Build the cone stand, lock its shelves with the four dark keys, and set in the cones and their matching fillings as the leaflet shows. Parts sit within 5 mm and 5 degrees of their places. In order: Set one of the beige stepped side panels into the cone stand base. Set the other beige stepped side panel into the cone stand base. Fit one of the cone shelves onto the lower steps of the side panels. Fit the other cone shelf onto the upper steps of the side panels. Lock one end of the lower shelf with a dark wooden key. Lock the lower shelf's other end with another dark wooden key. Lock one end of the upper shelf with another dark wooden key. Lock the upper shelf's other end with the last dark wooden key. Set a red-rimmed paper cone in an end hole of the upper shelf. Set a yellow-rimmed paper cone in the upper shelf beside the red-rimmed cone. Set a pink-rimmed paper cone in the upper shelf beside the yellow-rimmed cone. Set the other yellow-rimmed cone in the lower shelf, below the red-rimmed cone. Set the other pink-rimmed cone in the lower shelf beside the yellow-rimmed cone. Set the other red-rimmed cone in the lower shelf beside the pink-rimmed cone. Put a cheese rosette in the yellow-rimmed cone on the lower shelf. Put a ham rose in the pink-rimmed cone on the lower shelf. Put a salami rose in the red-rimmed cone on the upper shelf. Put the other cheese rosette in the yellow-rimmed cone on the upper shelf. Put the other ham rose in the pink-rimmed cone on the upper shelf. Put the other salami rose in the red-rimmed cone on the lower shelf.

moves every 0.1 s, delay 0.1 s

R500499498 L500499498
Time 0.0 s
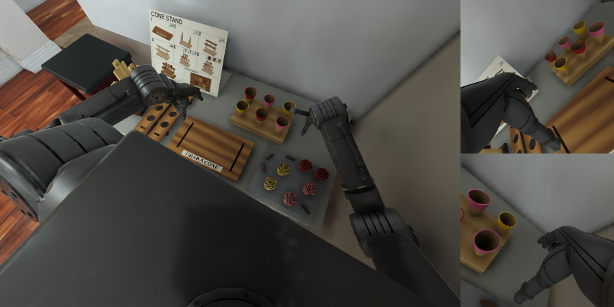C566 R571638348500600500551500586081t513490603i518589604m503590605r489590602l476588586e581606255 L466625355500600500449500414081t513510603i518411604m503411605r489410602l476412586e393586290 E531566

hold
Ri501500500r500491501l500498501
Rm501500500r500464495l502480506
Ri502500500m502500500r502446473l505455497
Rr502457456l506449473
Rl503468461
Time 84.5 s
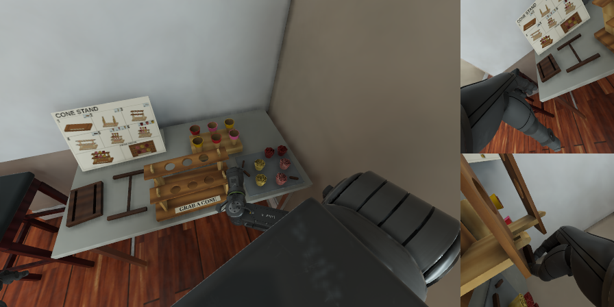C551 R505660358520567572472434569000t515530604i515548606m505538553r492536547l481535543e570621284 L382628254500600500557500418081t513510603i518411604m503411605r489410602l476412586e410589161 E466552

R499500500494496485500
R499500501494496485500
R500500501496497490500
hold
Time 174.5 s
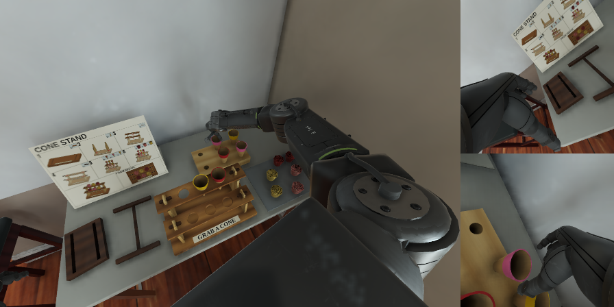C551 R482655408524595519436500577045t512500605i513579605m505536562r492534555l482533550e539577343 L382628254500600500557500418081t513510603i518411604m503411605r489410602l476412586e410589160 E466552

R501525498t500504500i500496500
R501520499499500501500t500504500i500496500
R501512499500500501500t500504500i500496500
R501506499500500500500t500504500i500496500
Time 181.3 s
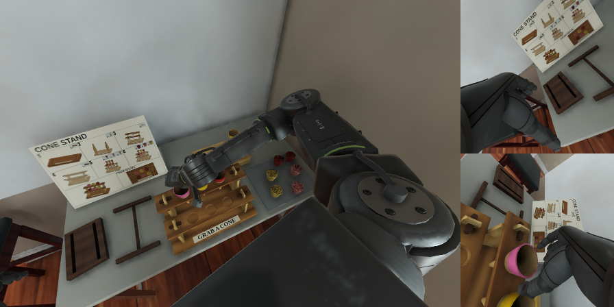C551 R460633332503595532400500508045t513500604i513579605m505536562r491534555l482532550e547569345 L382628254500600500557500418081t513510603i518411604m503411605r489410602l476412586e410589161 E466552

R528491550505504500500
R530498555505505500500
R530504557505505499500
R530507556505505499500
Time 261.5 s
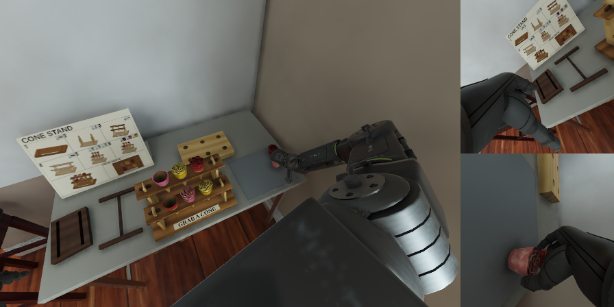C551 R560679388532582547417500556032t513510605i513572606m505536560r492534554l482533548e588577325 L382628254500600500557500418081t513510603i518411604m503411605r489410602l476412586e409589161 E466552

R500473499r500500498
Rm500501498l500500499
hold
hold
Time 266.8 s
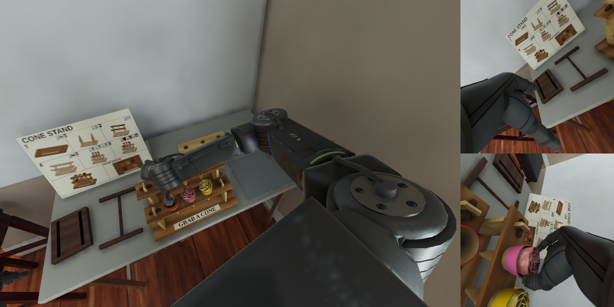C551 R437635338504583556400501507029t512512604i513571606m505537558r492534552l482533547e527582339 L382628254500600500557500418081t513510603i518411604m503411605r489410602l476412586e410589160 E466552

R501502500499500500500t500499500i500501500
Rt500499500i500502500
Rt500498500i500502500
Rt500497500i500503500
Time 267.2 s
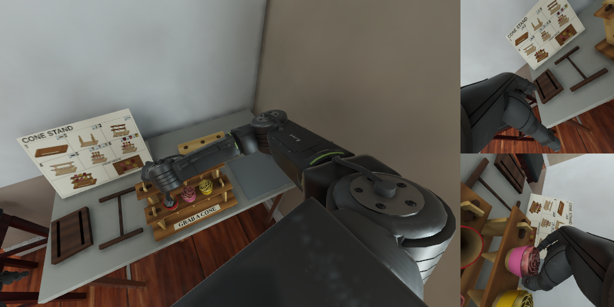C551 R437636338504583556400501507032t512510604i513573606m505537558r492534552l482533547e527582339 L382628254500600500557500418081t513510603i518411604m503411605r489410602l476412586e410589161 E466552

Rt500492500i500506500m500500501r500500501
Rt500492500m500500502r500500502l500500501
Ri500502500m500500503
R502498500t501497500m500500503r500500502l500499502
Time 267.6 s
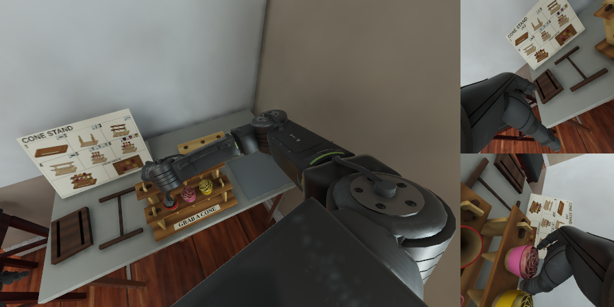C551 R437636339504583556400501507042t512503604i512578606m505537560r492534554l482533548e527582339 L382628254500600500557500418081t513510603i518411604m503411605r489410602l476412586e410589161 E466552

R505487502t501498500l500500501
R510475505500502500500l500500501e508485508
R524469513499505500500r500500501l500500501e520481511
R538472522498509500500e533481511
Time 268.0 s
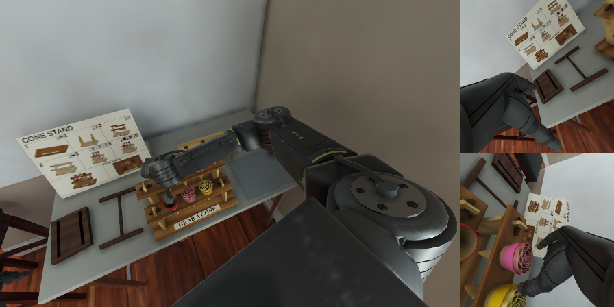C551 R442628341506583555400501510044t513501604i512578606m505537562r492534555l482533549e531578341 L382628254500600500557500418081t513510603i518411604m503411605r489410602l476412586e410589161 E466552

R550482529497511500500e545484509
R556490532496513501500
R559498534497513501500
R558503533497514501500
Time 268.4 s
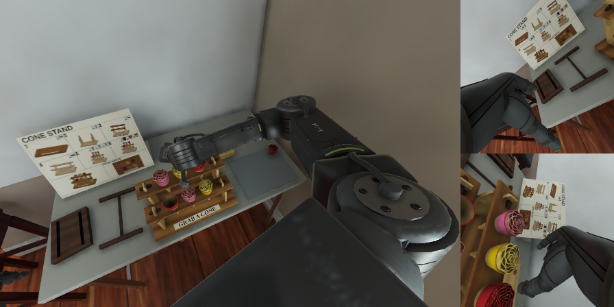C551 R460625352513586550403500524044t513501604i512578606m505537562r492534555l482533550e547574343 L382628254500600500557500418081t513510603i518411604m503411605r489410602l476412586e410589160 E466552

R549504528497513501500
R538504522497513501500
R538507522497513501500e527493495
R545510527497513501500
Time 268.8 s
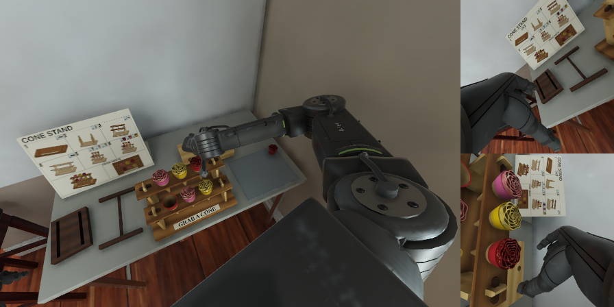C551 R473627360518587545407500537044t513501604i512578606m505537562r492534555l482533550e560572342 L382628254500600500557500418081t513510603i518411604m503411605r489410602l476412586e410589160 E466552

R553513531497513501500
R557515533497513501500
R558517533497513501500
R557519532498513502500
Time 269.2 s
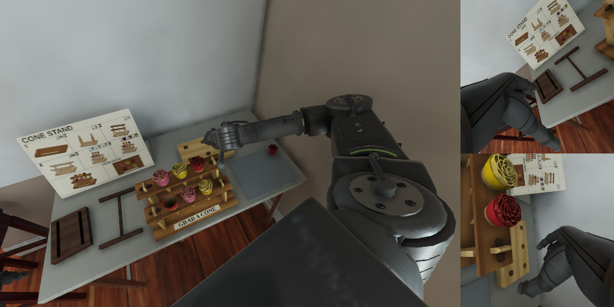C551 R491632371523589538414501551044t513501604i512578606m505537562r492534555l482533550e573569337 L382628254500600500557500418081t513510603i518411604m503411605r489410602l476412586e410589160 E466552

R556521532498513502500
R554523531498513502500
R554525531497513502500
R553527531497513502500e514495492
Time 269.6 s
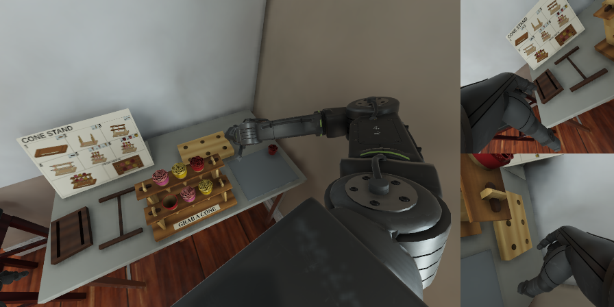C551 R513641383527591530424501565044t513501604i512578606m505537562r492534555l482533550e582568333 L382628254500600500557500418081t513510603i518411604m503411605r489410602l476412586e410589161 E466552

R553528531498513502500
R552530530498513502500
R552531529498513502500
R551532529499513503500
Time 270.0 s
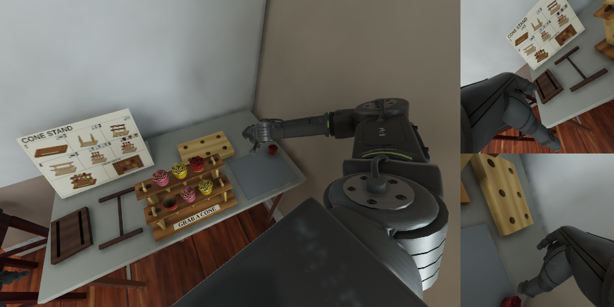C551 R530652394529593523435501576044t513501604i512578606m505537562r492534555l482533550e585568331 L382628254500600500557500418081t513510603i518411604m503411605r489410602l476412586e409589160 E466552

R551532529499513503500
R550533528499513503500
R548532527499513503500
R544532525499512502500
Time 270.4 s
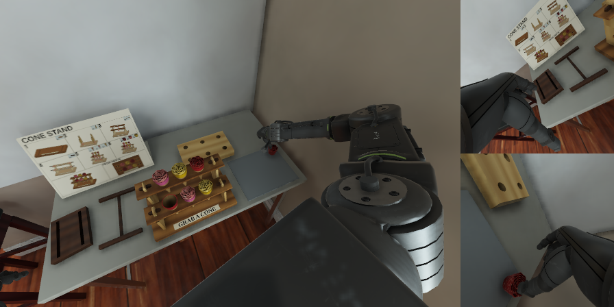C551 R546662403528594518446500584044t513501604i512578606m505537562r492534555l482533550e583573331 L382628254500600500557500418081t513510603i518411604m503411605r489410602l476412586e409589160 E466552

R536530521499510502500
R528527516500508501500
R517518510500505501500
R508509504
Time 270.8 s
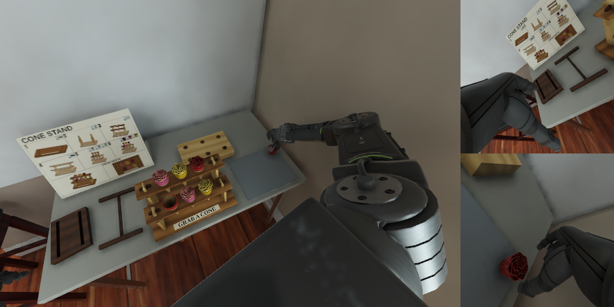C551 R557672409528595514455500589044t513501604i512578606m505537562r492534555l482533550e577579332 L382628254500600500557500418081t513510603i518411604m503411605r489410602l476412586e409589160 E466552

hold
hold
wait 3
R499500499
hold
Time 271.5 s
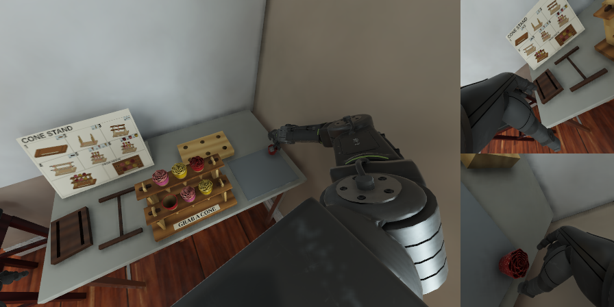C551 R557673409528595514456500590044t513501604i512578606m505537562r492534555l482533550e576580332 L382628254500600500557500418081t513510603i518411604m503411605r489410602l476412586e409589160 E466552

hold
hold
R499510499
R499520499t500503500
R499525499t500505500i500497499
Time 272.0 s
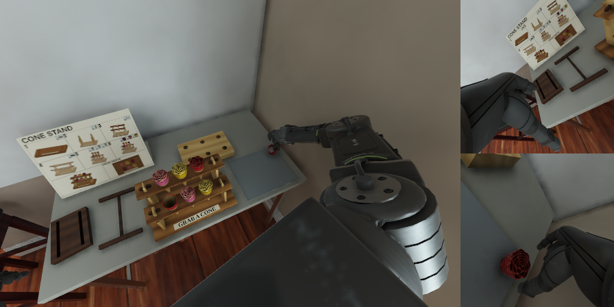C551 R556677409528595514456500590043t513502604i512577606m505537562r492534555l482533550e574583332 L382628254500600500557500418081t513510603i518411604m503411605r489410602l476412586e409589161 E466552

R500520500500500500500t500505500
R500512499t500505500i500497499
Rt500504500i500494500
Rt500504500i500493500
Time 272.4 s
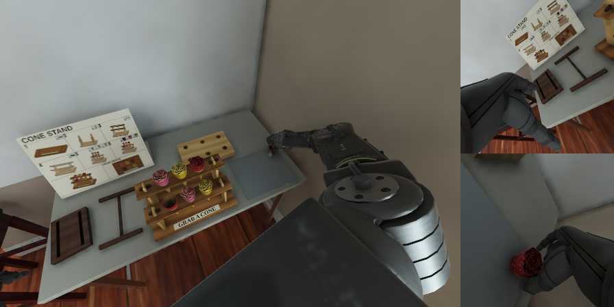C551 R556682409528595513456500590035t513507604i513573605m505537562r492534555l482533550e569587332 L382628254500600500557500418081t513510603i518411604m503411605r489410602l476412586e410589160 E466552

Rt500504500i500494500
Rt500501500i500498500
Rt500503500i500496500m500499499r500500499l500500499
Rm500500498r500500498
Rt500504500i500496500m500500497l500501498
Rt500505500r500500498
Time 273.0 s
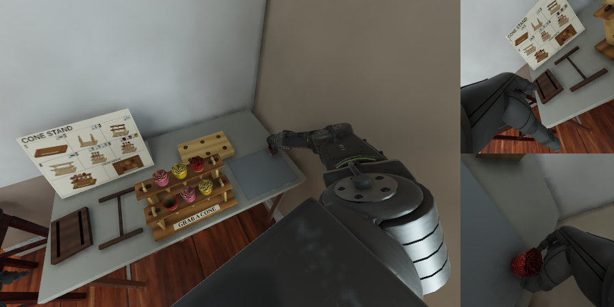C551 R556682409528595513456500590032t513508604i512569605m505537559r492534554l482533548e569587332 L382628254500600500557500418081t513510603i518411604m503411605r489410602l476412586e409589160 E466552

Ri500496500
R501495499i501496500r500501498
R500488499
R500476499e517479503
R500468499
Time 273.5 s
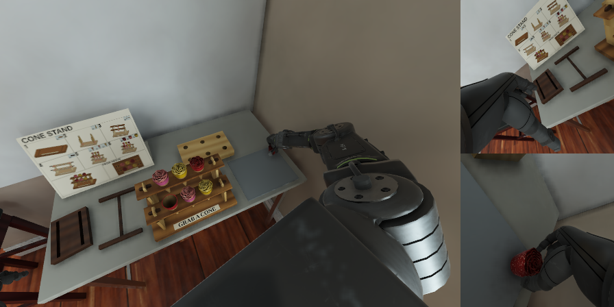C551 R556678410528595514456500590031t513509604i513569605m505537559r492535552l482534547e572584332 L382628254500600500557500418081t513510603i518411604m503411605r489410602l476412586e409589160 E466552

R501473498
R501485498500500500500
R500495498
hold
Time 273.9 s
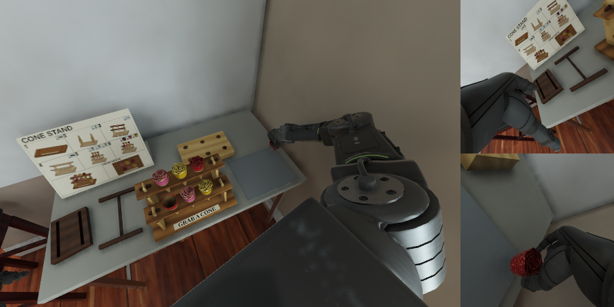C551 R557672410528595514456500590031t513509604i513568605m505537559r492535551l482534547e576579333 L382628254500600500557500418081t513510603i518411604m503411605r489410602l476412586e409589161 E466552

hold
R493495487500497500500
R485490473500494500500
R477485459500491500500
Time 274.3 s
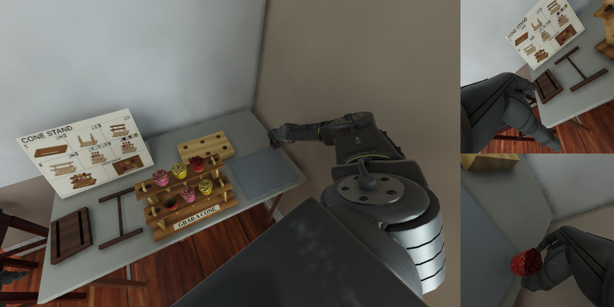C552 R555671407528595514454500589030t513510604i513568605m505537559r492535551l482534547e580577331 L382628254500600500557500418081t513510603i518411604m503411605r489410602l476412586e410589160 E466552

R472481451500489500500
R469480447500488500500
R468479445500487500500
R467480444499487500500
